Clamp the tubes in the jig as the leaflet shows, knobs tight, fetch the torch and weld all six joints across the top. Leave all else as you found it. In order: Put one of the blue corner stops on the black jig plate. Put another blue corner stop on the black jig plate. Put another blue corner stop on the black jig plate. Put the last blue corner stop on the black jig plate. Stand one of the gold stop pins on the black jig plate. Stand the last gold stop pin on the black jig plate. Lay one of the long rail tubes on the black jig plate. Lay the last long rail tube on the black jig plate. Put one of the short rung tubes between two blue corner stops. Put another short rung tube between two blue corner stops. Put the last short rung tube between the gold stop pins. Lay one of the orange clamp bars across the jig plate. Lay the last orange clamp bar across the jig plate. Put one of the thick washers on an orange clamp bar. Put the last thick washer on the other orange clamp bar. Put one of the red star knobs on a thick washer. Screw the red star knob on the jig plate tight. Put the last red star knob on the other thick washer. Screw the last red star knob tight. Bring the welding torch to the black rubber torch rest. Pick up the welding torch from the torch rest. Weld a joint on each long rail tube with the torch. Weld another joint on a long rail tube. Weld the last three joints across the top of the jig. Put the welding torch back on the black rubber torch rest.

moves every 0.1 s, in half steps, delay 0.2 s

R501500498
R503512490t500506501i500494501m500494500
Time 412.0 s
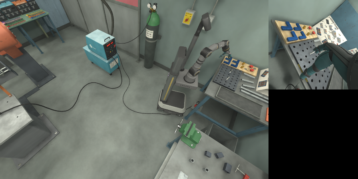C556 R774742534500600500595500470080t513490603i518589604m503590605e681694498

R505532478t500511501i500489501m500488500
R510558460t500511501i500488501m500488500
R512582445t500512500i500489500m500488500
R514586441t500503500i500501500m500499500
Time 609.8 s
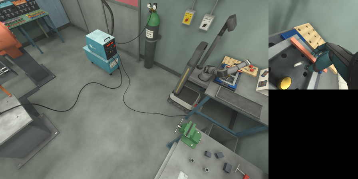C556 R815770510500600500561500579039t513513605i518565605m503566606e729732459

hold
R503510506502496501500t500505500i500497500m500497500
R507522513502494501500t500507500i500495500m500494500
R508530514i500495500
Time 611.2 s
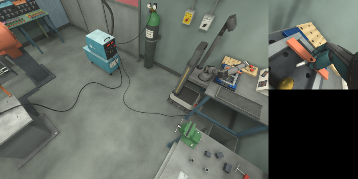C556 R816775512500600500559500581020t513524604i517556605m504556605e731733458

R501472498t502517495
R496458498
R491448495
R480456491500504500500
R468470487500506500500
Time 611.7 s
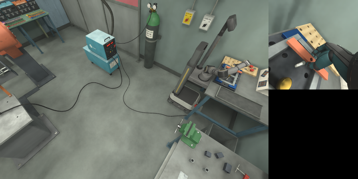C556 R815770512500600500559500581020t513524604i517556605m503556606e731732458

R463484484
R465492485500506500500
R474496488
hold
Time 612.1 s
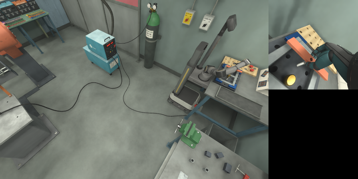C556 R810767510500600500561500579020t513524604i517556605m503556606e725733459

hold
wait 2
R498500499500498500500
R498502499497496501500
R497504496497494501500
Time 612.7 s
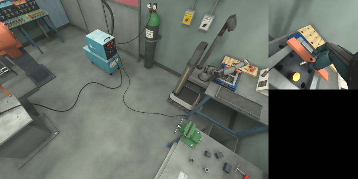C556 R808767509500600500562500578020t513524604i517556605m503556606e723734459

R499504497
R499504497
hold
R500504500t500517495
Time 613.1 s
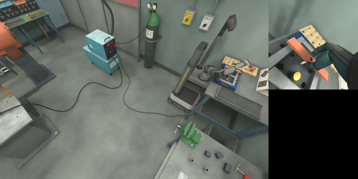C556 R808768509500600499560501580020t513524604i517556605m503556606e723734458

R501504498
R501506498
R499508497
R498510499
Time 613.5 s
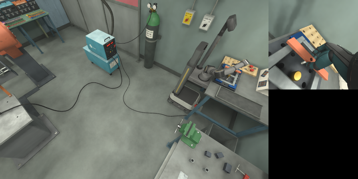C556 R808769509500600499560501580020t513524604i517556605m503556606e723734458

R498512499
R500514500
R501514498
R501514498
